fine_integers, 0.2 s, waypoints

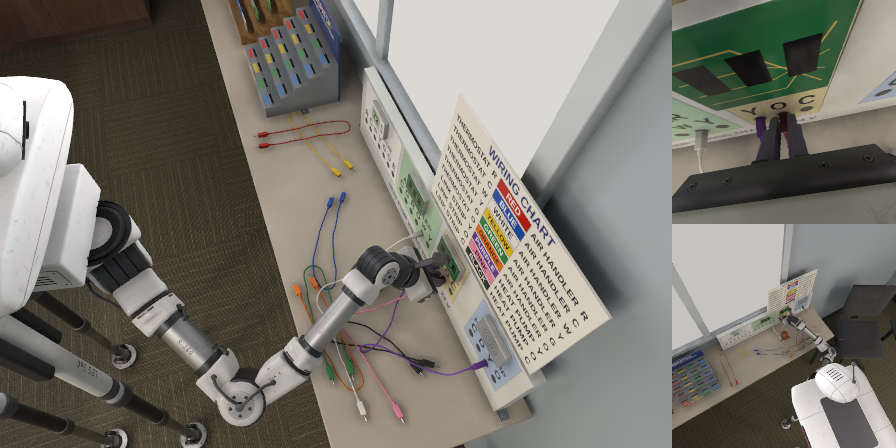R 892 -40 878, 69 13 -71, 19 -98 0, 11. Base. Camera 610 -462 1850, 6 52 -85, 99 -12 0
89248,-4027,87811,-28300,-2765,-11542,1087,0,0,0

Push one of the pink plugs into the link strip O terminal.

89336,-4037,87797,-28153,-2740,-11793,2787,13,3,2
